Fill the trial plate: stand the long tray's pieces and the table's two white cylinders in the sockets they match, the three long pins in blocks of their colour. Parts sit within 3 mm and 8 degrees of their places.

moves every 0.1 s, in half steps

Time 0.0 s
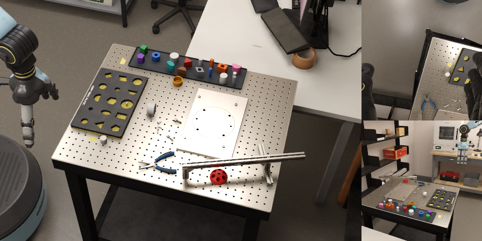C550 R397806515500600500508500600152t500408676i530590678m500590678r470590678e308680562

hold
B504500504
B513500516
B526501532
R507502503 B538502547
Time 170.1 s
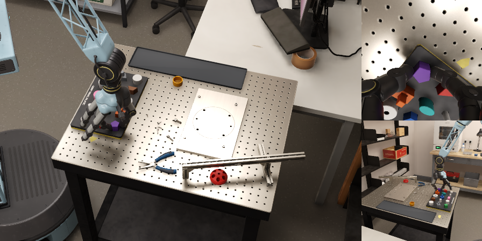C550 R446864556498600498406497466025t500474676i530613667m500522678r470606670e391696576

hold
Rt500503499m500496499
Rt500501500m500499500
Rt500499500m500501500
hold
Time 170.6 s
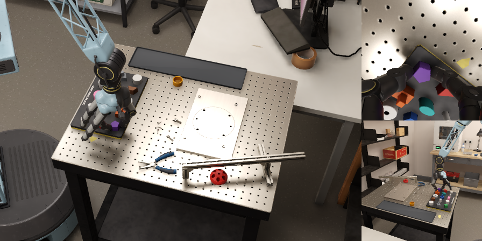C550 R446864556498600498406497466027t500473676i530613667m500524679r470606670e391695576

Rt500498500m500501500
hold
Rt500495500i500501499m500505500r500501499
Ri500506495m500506500r500510494
Ri500508494r500514491
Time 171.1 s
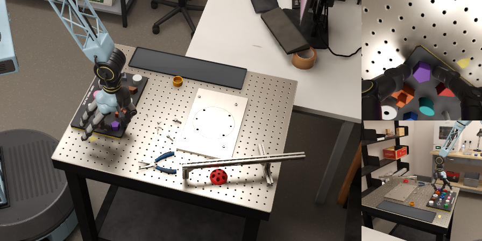C550 R446864556498600498406497466036t500469676i530616664m500529679r470611667e391695576

Ri500509493r500514490
Ri500506494m500500499r500509493
Ri500504496r500506495
R500494500i500503497
R500482500
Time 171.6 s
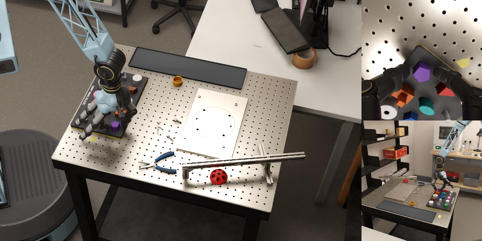C550 R446863556498600498406497466038t500468676i530620661m500529678r470624658e390695576

R500464500r500501499
R500446500i500505496e461474508
R503436514500496500500t500497499m500504500
R509430535502488500500t500494499i500503497m500507500
R518426556502480500500t500491499m500510500
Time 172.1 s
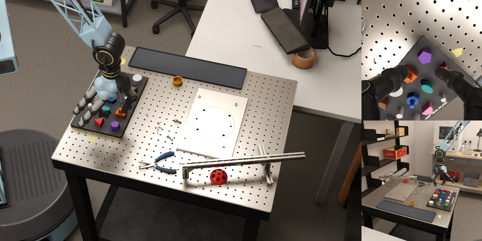C550 R447849560499600499408498461046t500464676i530624657m500534678r470625657e381689580

R522420565502474500500t500489500m500511500
R520414567502474500500t500488500m500511500
R521414569502474500500t500488500m500511500
R521414569502474500500t500491500m500508500e452474533
R523414569502474500500m500505500e455476528
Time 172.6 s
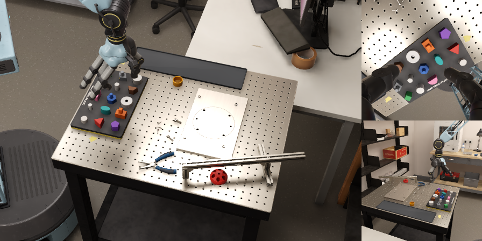C550 R452827577500600499419499441076t500449676i530625657m500549678r470625657e369680591

R519422559502476500500
R514440548504480499500
R510464530502488500500
R504484511
R501496504
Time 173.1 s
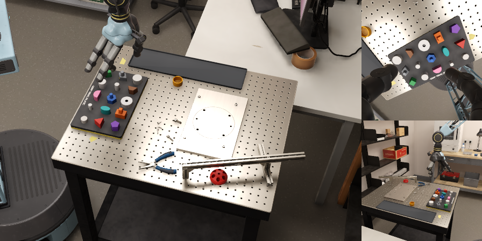C550 R455816586500600499427500432079t500448676i530625657m500550678r470625657e363677596

R500500500502500502500
hold
hold
hold
hold
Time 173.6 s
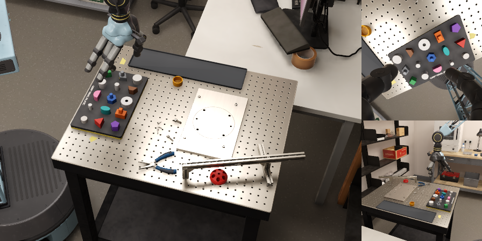C550 R455816586500600500427500432079t500448676i530625657m500550678r470625657e363677595

hold
hold
hold
hold
hold
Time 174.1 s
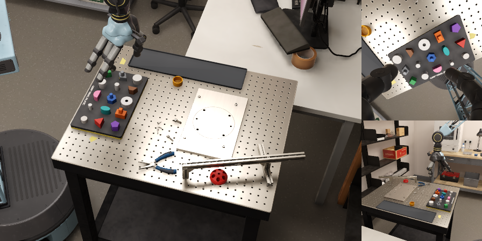C550 R455816586500600500427500432079t500448676i530625657m500550678r470625657e363677595

done
